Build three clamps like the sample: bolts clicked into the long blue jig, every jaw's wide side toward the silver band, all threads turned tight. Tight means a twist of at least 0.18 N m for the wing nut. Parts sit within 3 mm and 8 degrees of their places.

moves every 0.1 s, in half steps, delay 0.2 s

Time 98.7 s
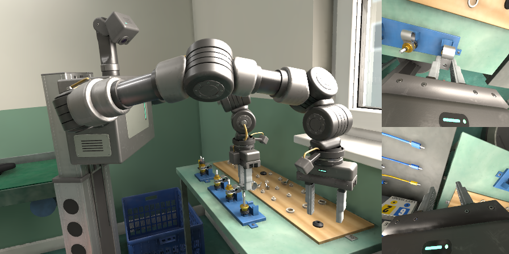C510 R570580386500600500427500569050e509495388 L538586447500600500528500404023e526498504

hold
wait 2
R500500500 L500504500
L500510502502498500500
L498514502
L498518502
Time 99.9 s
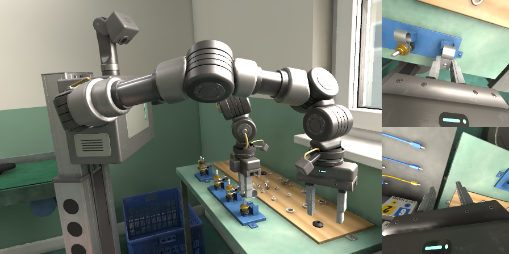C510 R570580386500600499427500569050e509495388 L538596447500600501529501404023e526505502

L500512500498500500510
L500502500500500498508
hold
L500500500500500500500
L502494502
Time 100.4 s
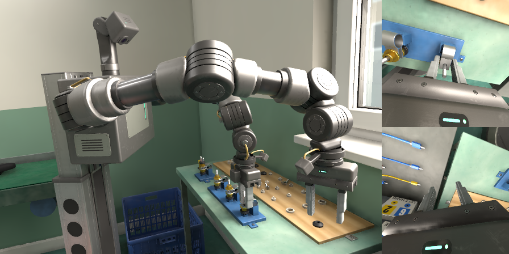C510 R570580386500600499427500569050e509495388 L538601447500600500529500404031e526508502

L500470502
L499442506500498500500
L502422526500484502500
L505422553498468504500
L512440585497454508500e543450600
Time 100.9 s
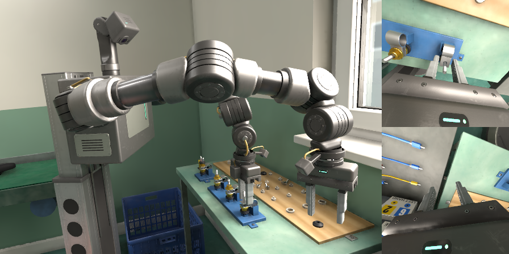C510 R570580386500600499427500569050e509495388 L538594448500600500530500405031e527502505

L516462608495446510500e547462623
L517480620495442510500
L515490622495442508500
L515496620493444507500
L517498620493444505500
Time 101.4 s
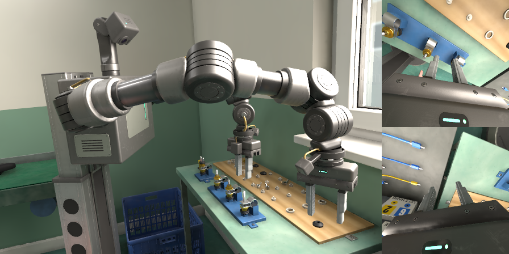C510 R570580386500600499427500569050e509495388 L541583470495600496566500425031e538495534

L519502620493444505500e509514645
L519504620493444505500e497512640
L519506618491444505500e487516643
L519506618492444503500e477520640
L521508620492442503500e467522640
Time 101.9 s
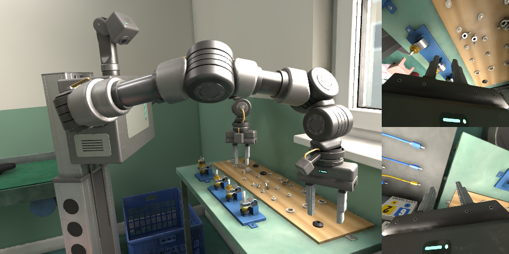C510 R570580386500600499427500569050e509495388 L545583499495599487593500463031e540499569

L521510618492444501500e458522631
L523514619492444501500e448520628
L523516617492444499500
L525516617492444499500
L525518617492444497500
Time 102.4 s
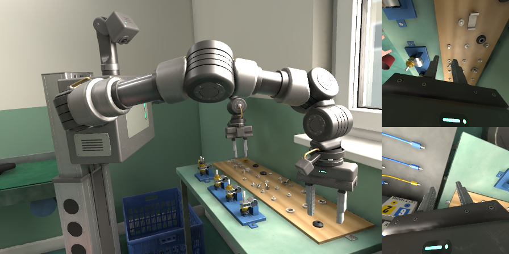C510 R570580386500600499427500569050e509495388 L551586528502598479599500510031e529504601

L525520617492444497500
L527524617492444495500
L529528617492444495500
L529534615493444493500
L530536605495444493500
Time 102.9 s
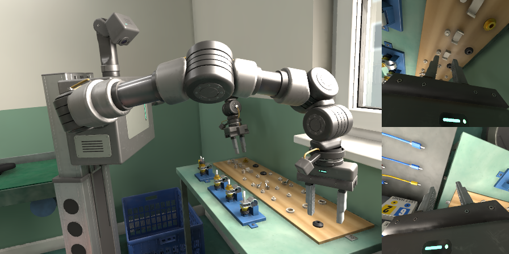C510 R570580386500600499427500569050e509495388 L557591556515596476584500554031e511511624

L530540589495444493500
L528540561495444491500
L523536536497446492500
L513522515499464494500
hold
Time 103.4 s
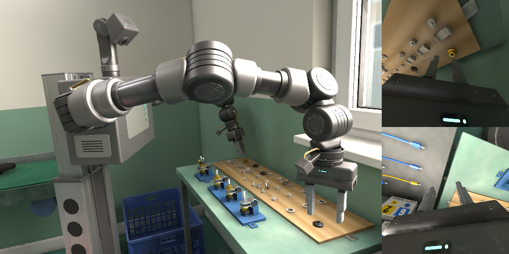C510 R570580386500600499427500569050e509495388 L564600578531593482550501587031e502517632

hold
hold
hold
L508514499e509496495
L514526497e515506487
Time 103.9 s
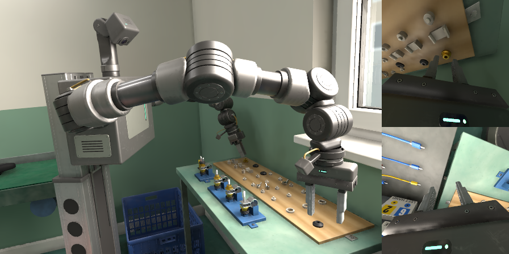C510 R570580386500600499427500569050e509495388 L565602579535593485540500592031e502518632

L514530495e517508486
L509524495
L506514499
hold
hold
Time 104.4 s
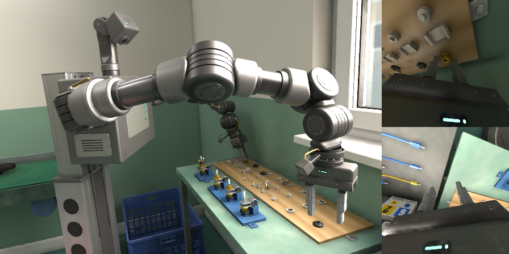C510 R570580386500600499427500569050e509495388 L568608578534593485540500592031e504519629

L500500498
L500500498500500500469
hold
hold
hold
hold
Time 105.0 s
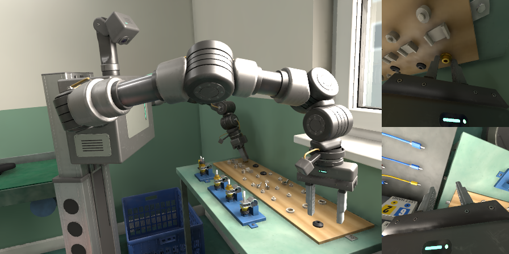C510 R570580386500600499427500569050e509495388 L568608578534593485540500592017e505519629

hold
L500490500
L500474500
L495458487500502500500
L489448465500504502500
L484450434500506502500
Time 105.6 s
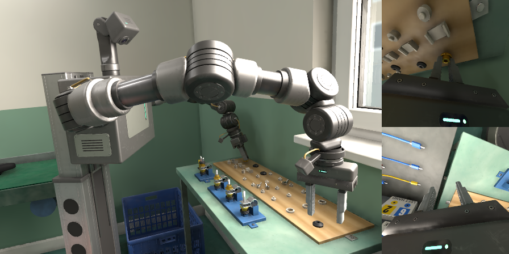C510 R570580386500600499427500569050e509495388 L568605578535593485540500592016e504517630

L480456408500508500500
L476466391500508500500
L473470385500508500500e564480444
L473476385500508500500
L473478385500510500500
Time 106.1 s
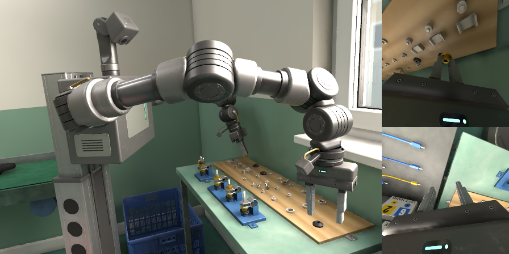C510 R570580386500600499427500569050e509495388 L564594559533593483545500589016e514514621

L473480383500510502500
L473480383500508502500
L473482383500508500500
L473484383500508500500e556482393
L473486383500508500500e551480386
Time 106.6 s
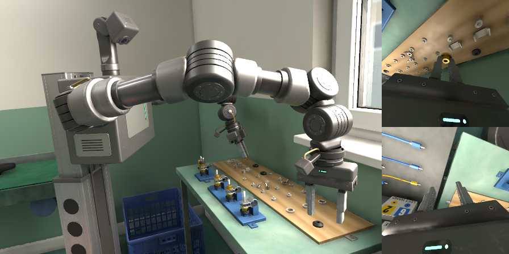C510 R570580386500600499427500569050e509495388 L557589531532593481551500586016e530511600

L473486383500508500500e543474383
L473486383500508500500e536464377
L471488383500508500500e526460372
L473488383500508500500
L471492383500508500500
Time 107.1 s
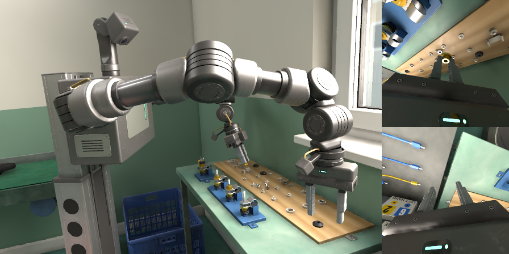C510 R570580386500600499427500569050e509495388 L551586503531593479556500583016e540503571

L473490381498508500500
L473492385498508500500
L473494385500510500500e490496387
L471496383500510500500e484496388
L472500387500508500500e480502394
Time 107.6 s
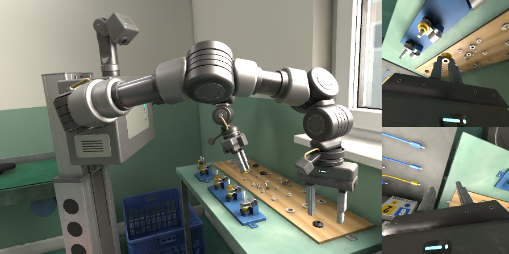C510 R570580386500600499427500569050e509495388 L544584474529593477562500579016e541502543

L473504397498508500500e477506405
L480504416498508500500
L486504434498508498500
L490502457500506500500
L494502479500504500500
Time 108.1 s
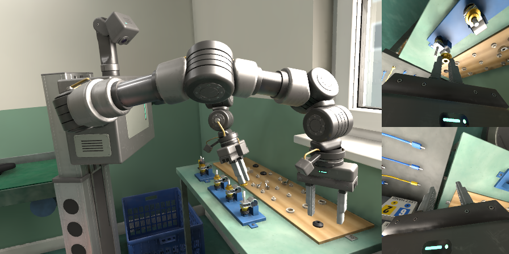C510 R570580386500600499427500569050e509495388 L538584450527593475567500574016e535503521

hold
hold
hold
hold
L500504500
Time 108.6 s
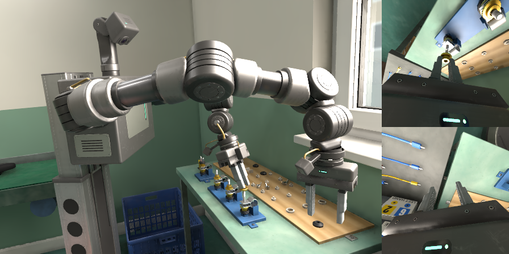C510 R570580386500600499427500569050e509495388 L537585446527593474569500572016e535503519

L502508500500498498500
L502512500
L500516500
L500528500
L500542500
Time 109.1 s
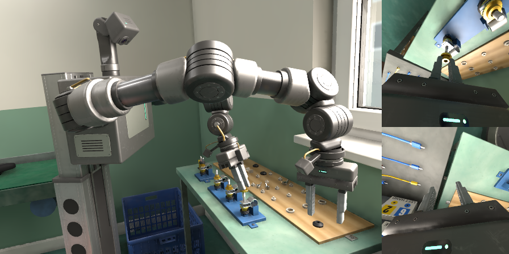C510 R570580386500600499427500569050e509495388 L537587446528593475568500573016e535505519

L500542500
L500534500
L500520500
L498510502500500500510
L498502502500500500508
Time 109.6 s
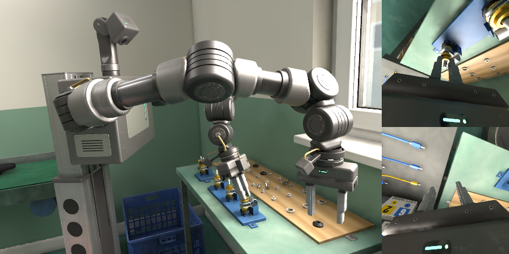C510 R570580386500600499427500569050e509495388 L537595446528593475568500573016e535511518

hold
hold
R500500504500500500489 L500494500
R506502517502500498500 L502470500
R513502533505500494500 L503444508500498502500e501458506
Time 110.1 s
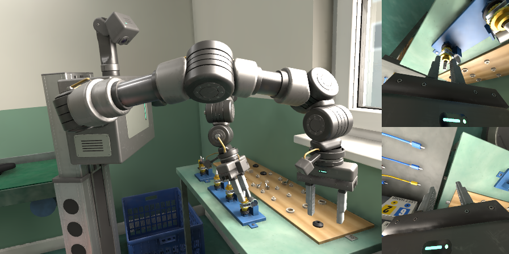C510 R570580386500600499427500569050e509495388 L537596446527593475568500573024e535511518

R519508550507500495500 L518436540504492504500e509446533
R522512560507500495500 L533446575505488507515e518452564
R528520571507502495500 L549468603507484509500
R529526575505500494500 L554488613507482511500
R529532573505500494500 L553504617509482511500
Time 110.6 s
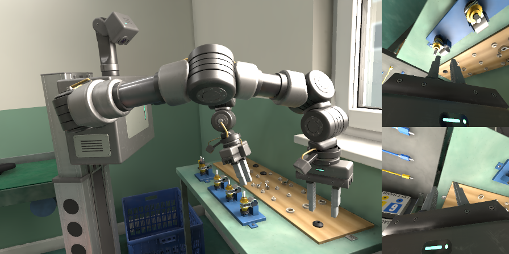C510 R574583398504600504428500569039e511497392 L543583458526594479563500578031e538501529

R528536571507500495500 L554510615509484511500
R526538567507500495500 L552514613507484511500e510500589
R524542567507500495500 L552518613507482511500
R524544561507500493500 L552522613507482511500
R521548554507500493500 L552526613507484511500
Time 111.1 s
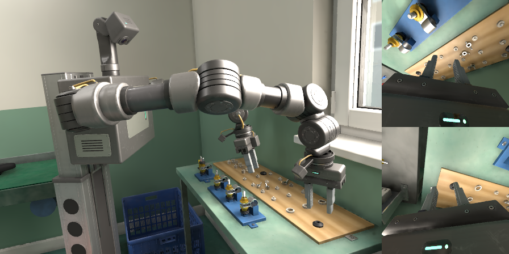C510 R581591415508599509428500569039e515505401 L556586485519597488551500586039e541502551

R518544540507500495500 L552528611507484511500
R515538532507500495500 L552530609505482511500
R510532519505500494500 L550534611505482511500e492514564
R507524513505500494500 L548538607505484511500
R503514506 L543538598505484511500
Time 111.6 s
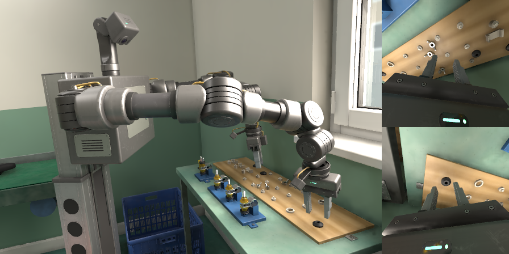C510 R585602424513598514428500569039e517514406 L568593513511599495538500592039e540506570

L538542586505482513500
L528540563503482512500
L516536542503484510500
L506520519503490506500
R498500498
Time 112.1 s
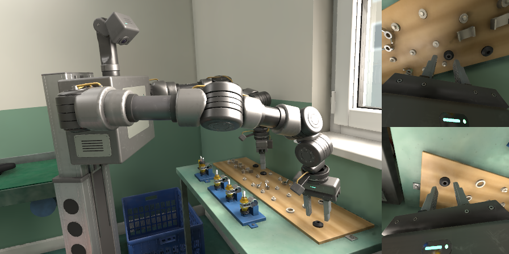C510 R586603425514598515428500569039e517515406 L577603531501600499525501597039e539512575

hold
hold
hold
R504514502 L500516498
R506528505 L500528498498500500500
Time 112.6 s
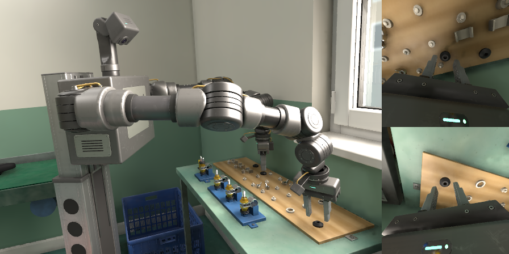C510 R586603425514598515428500569039e516515406 L577604532500600500523500597039e540512574

R503534506 L500534498
R503524506 L500526500
R502514502 L498516500
R500506500 L500506500
R500502500
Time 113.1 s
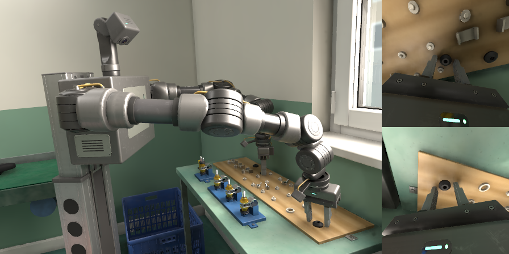C510 R587609426514598515428500569039e517520410 L577610532500600499523501597039e540517574

hold
hold
R500500500502500498461 L500500500500500500460
hold
R500498498500500500500
hold
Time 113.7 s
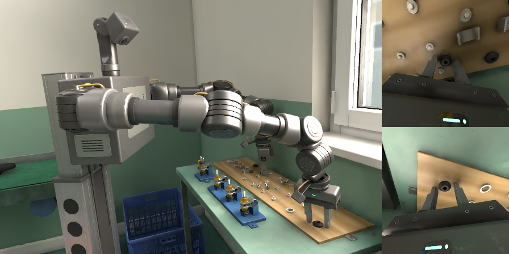C510 R587610426515598516428500569039e517521409 L577610532500600499523501597039e540517574

hold
hold
R498498500 L498496502
R498486500 L498482500
R498470502 L494466497
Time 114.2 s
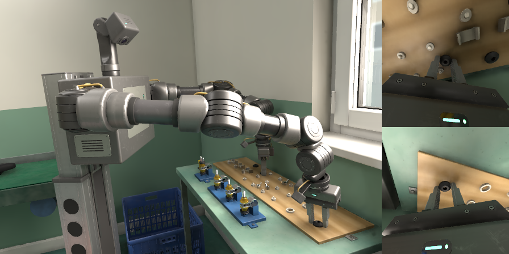C510 R587609426514598515428500569027e517520409 L577610532500600499523500597028e540517574

R489450505 L473458489500510500500e499466512
R473440510 L444458481500520500500
R450436519e482436430 L417458468500526500500e495448514
R427442529e475436419 L401456459500528500500e495450506
R410450538 L398454450500530502500e499446488
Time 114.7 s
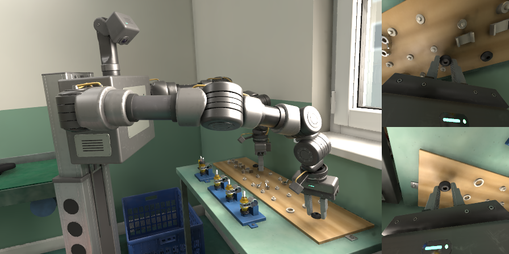C510 R584600427515598515428500569027e515511400 L570602529501600499531500595028e539509577

R406456539 L399454446500532502500e500446474
R404464541 L401456443500532502500e502448460
R402470543 L401460439500530502500
R400476543 L404464435500530502500
R402480541 L406468433500530500500
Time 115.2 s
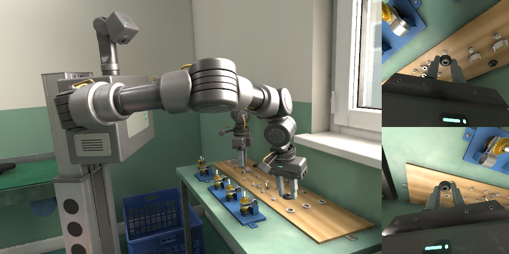C510 R563589436515598515428501569027e509501386 L546592517501600499554500584028e539497571

R410490538 L412480436502530500500
R423498533 L421490442502530500500
R441506527 L438500456500530502500
R456508520 L455506470500528502500
R477506512 L475506484500520502500
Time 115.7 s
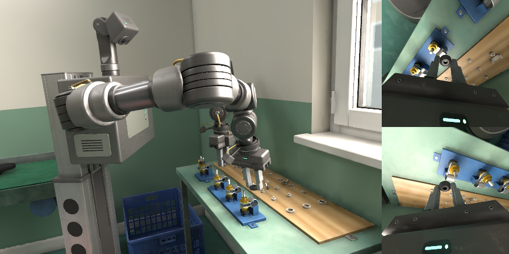C510 R541586445515598515428501569027e507500382 L525586502501600500573499568028e540494555

hold
hold
R500500500
hold
R498502500 L500502500
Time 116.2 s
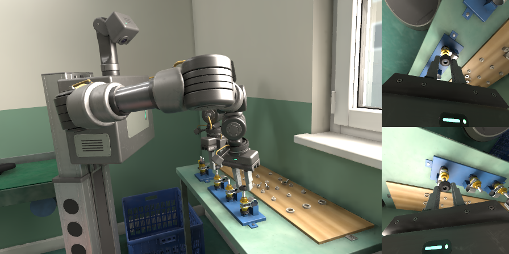C510 R537587447514598515428500569027e507500383 L521587499500600500580500560028e540494551

R498506500 L502506500
R500510498 L502512500
R500514500 L500514500
R500518500 L500518502
R498522500500498500500e503510506 L500522502
R500524500 L500524500
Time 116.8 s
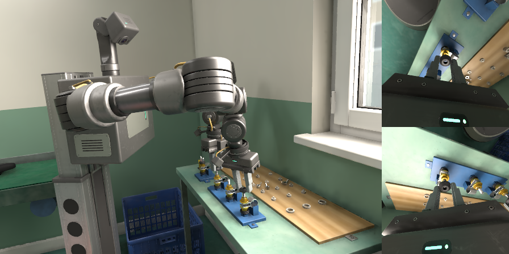C510 R537589447514598515428500569027e508502383 L521589499500600500580500560028e540497551

R500520500 L500522500498500498500
R500516500 L500516500e500506496
hold
R500504502500500500510 L498502500500500500510
R500500500500500500509 L498500500500500500508
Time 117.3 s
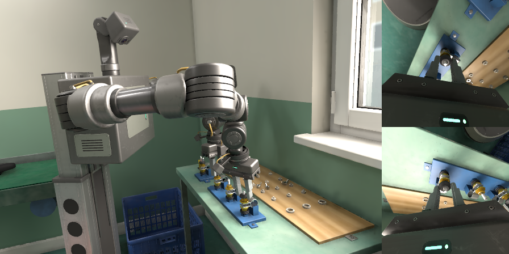C510 R537594447514598515427500568027e508505383 L521594499501600499580500560028e541499550

R500500500
hold
L500500500
hold
R500488502500502500500 L502486502500498500500
